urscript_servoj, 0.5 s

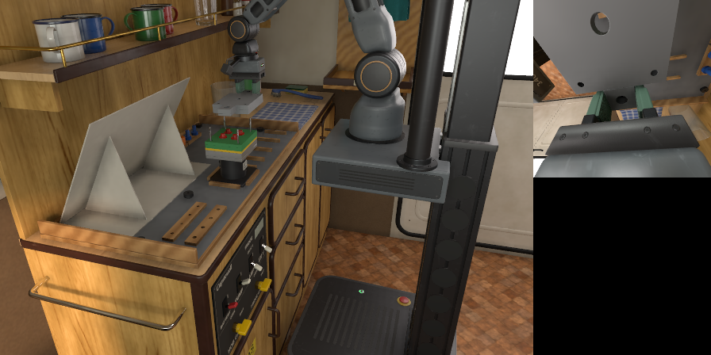R joints 3 14 118 -1 50 -95, 437 -20 1010, -4 -1 -100, 100 5 -4, 36. Torso joints 537. Base. Camera -80 1121 1341, 34 -83 -44, -93 -37 -2
servoj([0.0491, 0.2432, 2.0601, -0.0110, 0.8752, -1.6662])
rq_move(158)
set_torso([0.537])
set_base([0.000, 0.000, 0.0000])

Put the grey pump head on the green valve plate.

servoj([-0.1346, 0.2090, 2.1029, 0.0087, 0.8278, -1.4951])
rq_move(185)
set_base([0.000, 0.000, -0.0003])
